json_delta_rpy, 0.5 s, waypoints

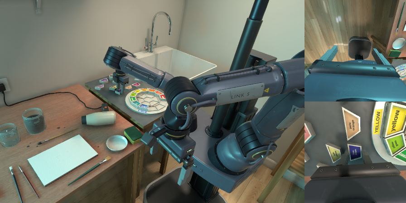R 130 -654 19, 1 0 -100, -16 99 0, 38. L 427 126 279, 0 0 -100, 0 -100 0, 110. Base. Camera 715 363 720, -55 -63 -55, -79 60 10

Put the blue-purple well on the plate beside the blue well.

{"right": {"position": {"x": -6.6, "y": 27.1, "z": 35.7}, "rotation": {"roll": 0.0, "pitch": 0.1, "yaw": 14.6}, "grip": 0.30}, "left": {"position": {"x": 0.3, "y": -0.2, "z": -0.1}}, "base": {"forward": -0.1, "left": -0.2, "turn_left": 0.0}}
